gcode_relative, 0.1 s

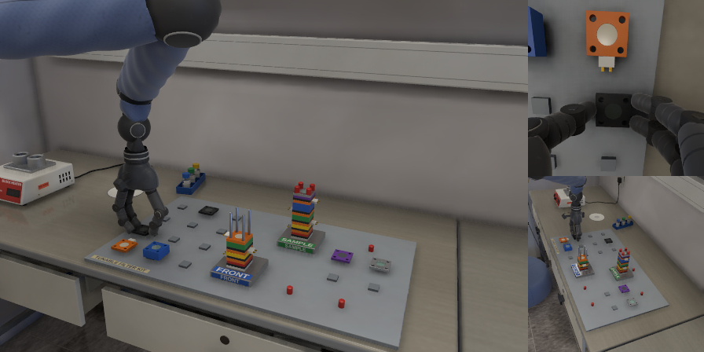R 553 -273 32, 0 0 -100, -39 92 0, 41, tips 0 -36 177, 15 28 178, -15 28 178. Base. Camera 77 -1228 552, 65 68 -34, 73 -68 2

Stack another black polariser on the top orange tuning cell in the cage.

G91 G1 X0.1 Y-1.0 Z5.7 A0.0 B0.0 C0.0 S25.3
